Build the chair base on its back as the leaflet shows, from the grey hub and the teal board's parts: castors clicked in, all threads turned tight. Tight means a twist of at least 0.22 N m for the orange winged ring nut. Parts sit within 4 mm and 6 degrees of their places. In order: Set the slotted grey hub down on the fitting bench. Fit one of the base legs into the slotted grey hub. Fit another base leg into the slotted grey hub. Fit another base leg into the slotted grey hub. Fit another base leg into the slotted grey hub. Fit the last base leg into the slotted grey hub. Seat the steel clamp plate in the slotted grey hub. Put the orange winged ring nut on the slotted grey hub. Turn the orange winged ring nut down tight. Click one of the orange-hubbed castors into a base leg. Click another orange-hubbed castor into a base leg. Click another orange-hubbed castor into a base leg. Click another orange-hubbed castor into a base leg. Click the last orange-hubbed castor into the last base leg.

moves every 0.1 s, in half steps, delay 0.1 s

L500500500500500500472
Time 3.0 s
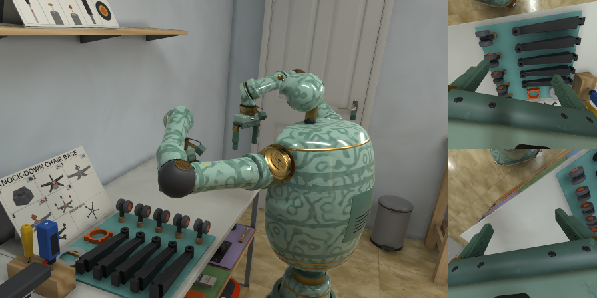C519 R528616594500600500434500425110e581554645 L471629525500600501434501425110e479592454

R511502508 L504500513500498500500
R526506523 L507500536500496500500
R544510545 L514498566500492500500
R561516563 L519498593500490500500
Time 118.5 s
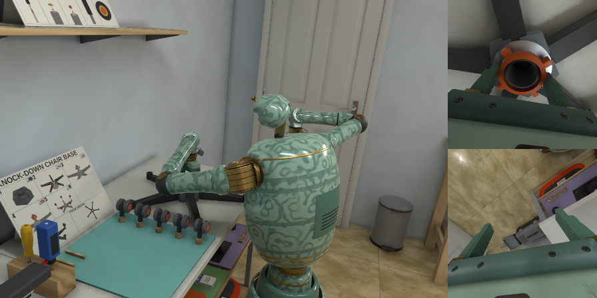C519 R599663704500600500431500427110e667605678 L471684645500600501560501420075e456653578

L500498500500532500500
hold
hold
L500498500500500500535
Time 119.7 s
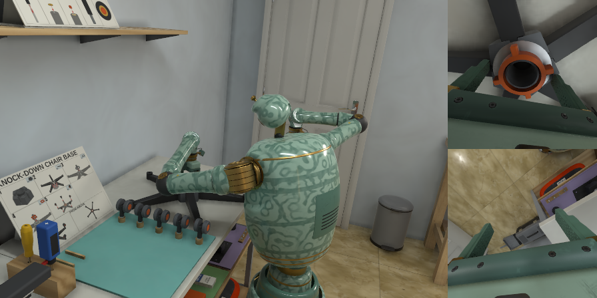C519 R599662704500600500431500427110e667605678 L471684645499600500572501431110e456653578

L500498498502384500500
L500498500500384500500e488468498
L500498500500386500500
L500498498502386500500
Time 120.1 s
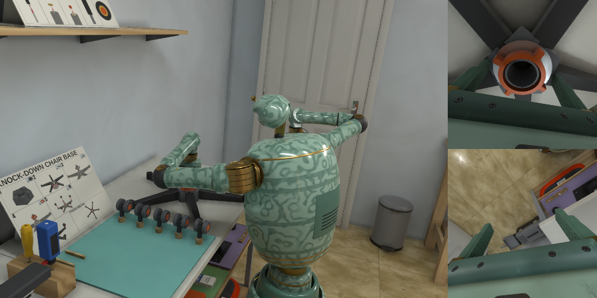C519 R599663704500600500431500427110e667605678 L471684645499600500600501509110e453646577

L500498498502386502500
L500498498500386500500
L500498498500384500500
L500500498500384500500
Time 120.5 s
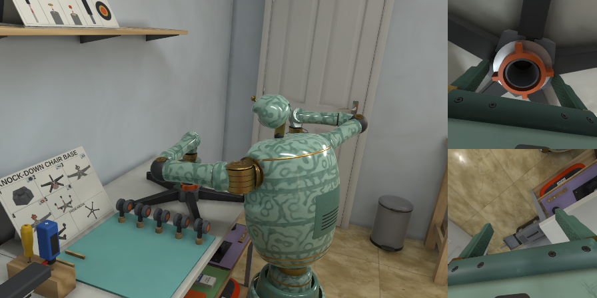C519 R599663704500600500431500427110e667605678 L471684645499600499559501581110e451638577

L500498498502386502500
L500498500502386502500e498474498
L500498498500386500500
L500500498500386500500
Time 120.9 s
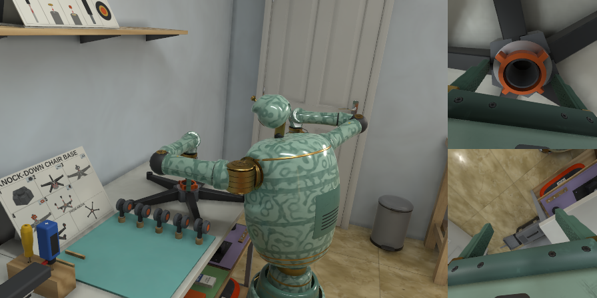C519 R599663704500600500431500427110e667605678 L471684645500600499477501597110e450631576

L500498500500384500500
L500498500502384500500
L500498498502386500500
L500498498500386500500
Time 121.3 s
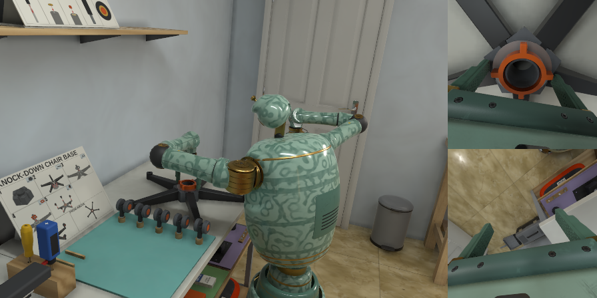C519 R599663704500600500431500427110e667605678 L471684645501600500411501546110e450624576

L500498500500386500500
L502498500500388500500
L502498498500424500500
L500498498500470500500
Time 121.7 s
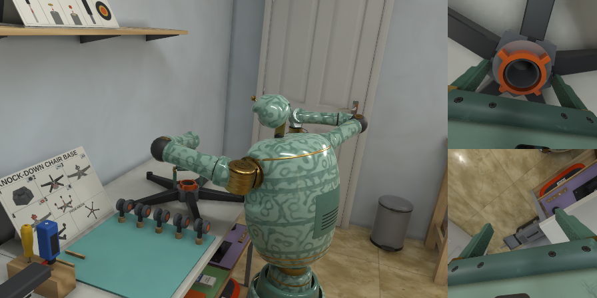C519 R599663704500600500431500427110e667605678 L471684645501600500406501467110e451617576

hold
L500498500500500500500
hold
L500500500500500500460
L500500498500500500460
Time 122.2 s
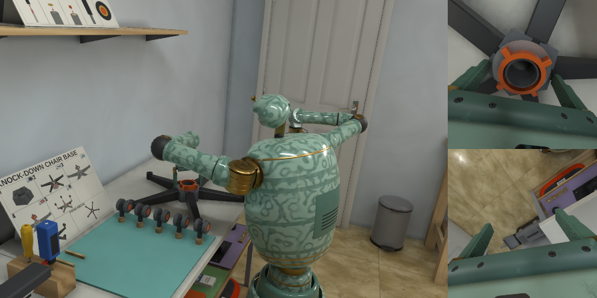C519 R599663704500600500431500427110e667605678 L471684645501600500408501461110e451616576

L502500498500500500460
L500498500500500500490
L500498500500504500490
L500498500500536500490
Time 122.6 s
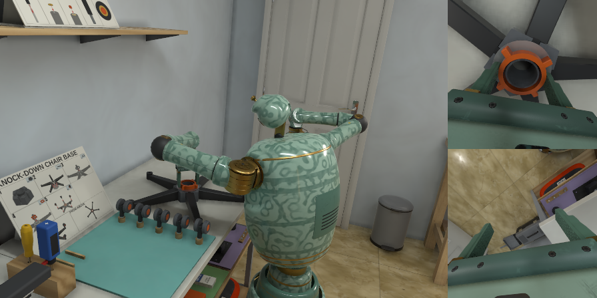C519 R599663704500600500431500427110e667605678 L471684645502600500408501461075e451616576

L500498498500578500500
L500498498500600500500
L500498500500604500500
L500498500500604498500
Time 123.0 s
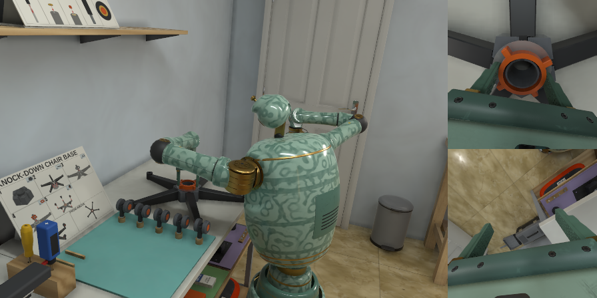C519 R599663704500600500431500427110e667605678 L471684645501600500400501507075e451620576

L502498500500606498500
L502498500498606500500
L502498500498606498500
L502498498498604498500
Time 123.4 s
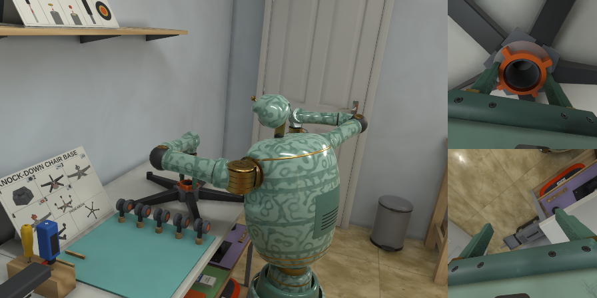C519 R599663704500600500431500427110e667605678 L471684645500600499435501576075e450626576

L502498498498604498500
L502498498498606498500
L502498498498606500500
L502498498496606499500
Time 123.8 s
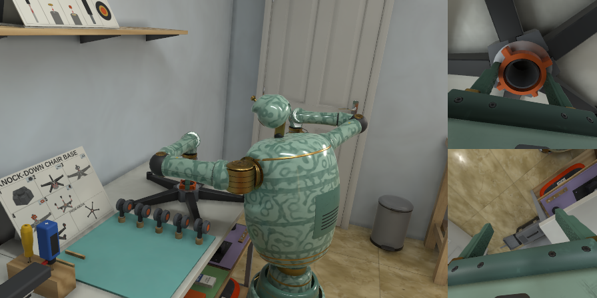C519 R599663704500600500431500427110e667605678 L470684645500600500507500600075e450633576

L502498498496606499500
L502498498498606500500
L502498500498604500500
L502498500498604502500
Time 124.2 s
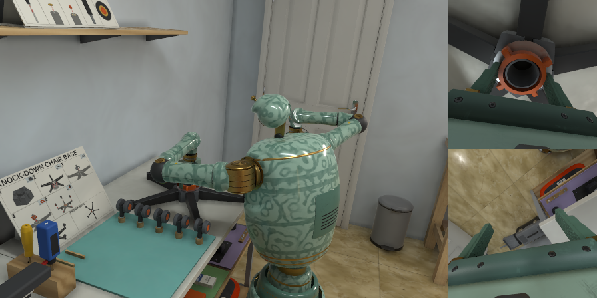C519 R599663704500600500431500427110e667605678 L471684645499600501576500565075e451640576

L502498500498602502500e511532506
L502498498498570502500
L500498498498530502500
hold
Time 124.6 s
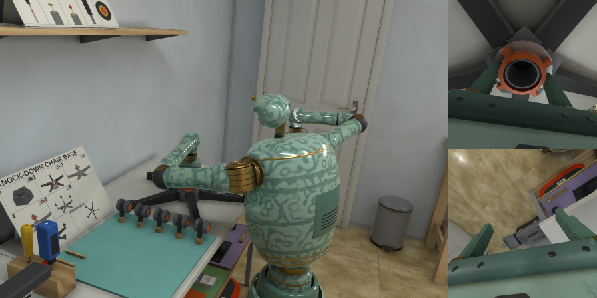C519 R599663704500600500431500427110e667605678 L471684645500600501600500503075e453646577

L500498500500500502500
hold
hold
L500498500500514502500
L500498498500528502500
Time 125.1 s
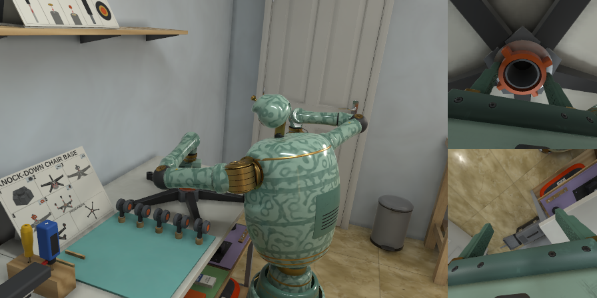C519 R599663704500600500431500427110e667605678 L471684645500600500600500499075e453646577

L502498498500534502500
L502498500500534502500
L502498500500534502500
L502498500500534502500
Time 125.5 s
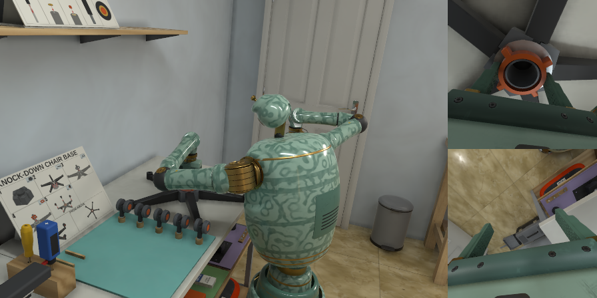C519 R599663704500600500431500427110e667605678 L471684645500600501597501475075e454648577

L502498500500536502500
L502498500500536502500
L502498500500536502500
L500498500500534502500
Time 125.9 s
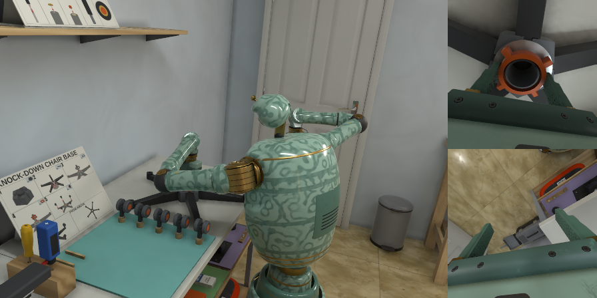C519 R599663704500600500431500427110e667605678 L471684645500600501587501451075e454650577

L500498498500522500500
hold
hold
L502490500500498502500
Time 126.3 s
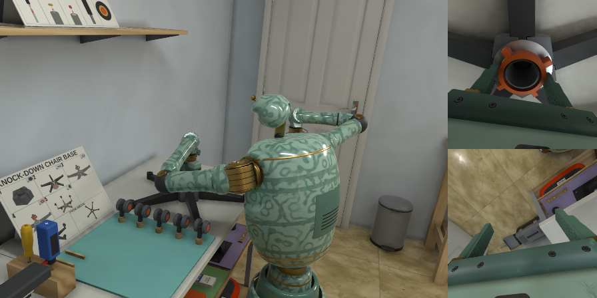C519 R599663704500600500431500427110e667605678 L471684645500600501581501441075e455651577

L502484500500492502500
L500474500
L500466498
hold
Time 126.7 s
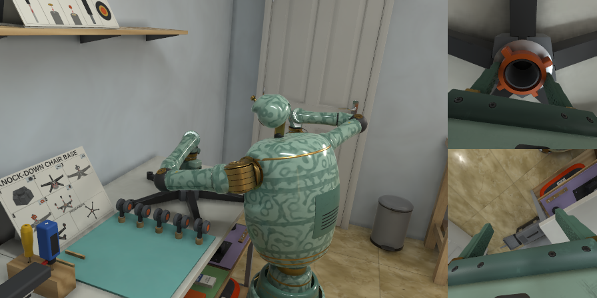C519 R599663704500600500431500427110e667605678 L471682645499600501583501444075e454649578

hold
L502488500
L502496500e504514501
L502504498e506522499
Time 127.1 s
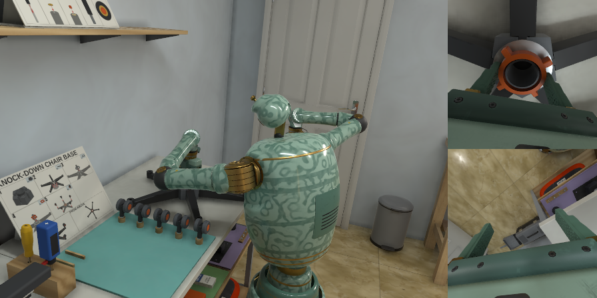C519 R599663704500600500431500427110e667605678 L471681645499600501583501444075e454648578

L502508498e503516496
L500502498e500504498
L502502498e500504498
Le498500498
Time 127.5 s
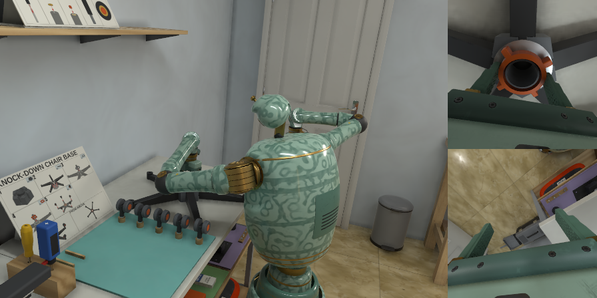C519 R599663704500600500431500427110e667605678 L471684645499600501583501444075e455652578

Le498496498
hold
hold
L502488498
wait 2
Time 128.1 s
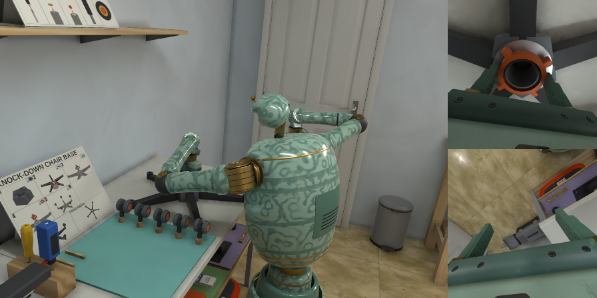C519 R599663704500600500431500427110e667605678 L471684645499600500583501444075e455652578

hold
L502488498
hold
hold
